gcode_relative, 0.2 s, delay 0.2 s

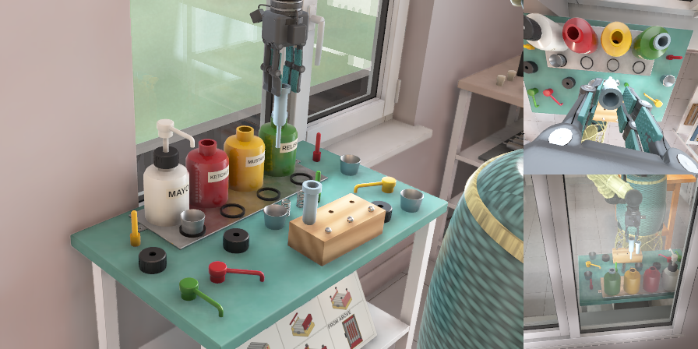R 755 -66 285, -1 0 -100, 0 -100 0, 35. Camera -298 719 751, 72 -51 -46, -56 -83 5

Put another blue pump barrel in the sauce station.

G91 G1 X38.1 Y6.0 Z5.8 A0.0 B0.0 C0.0 S30.8
